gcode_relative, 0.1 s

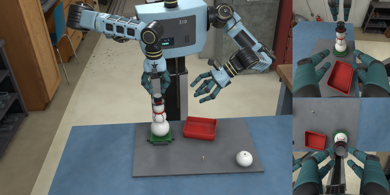R 427 -146 253, 0 0 -100, -16 -99 0, 30, tips 19 -23 131, 19 23 131, -19 23 131, -19 -23 131. L 440 13 213, -7 -82 -57, -100 9 0, 55, tips 19 36 131, 19 -35 131, -19 -35 131, -19 35 131. Camera 1404 -281 863, -83 8 -55, 15 99 -8

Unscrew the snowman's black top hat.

T1 G91 G1 X0.3 Y0.3 Z-8.5 A0.0 B0.1 C-3.4 S30.2
T2 G91 G1 X0.0 Y0.0 Z0.0 A0.0 B0.0 C0.0 S55.0
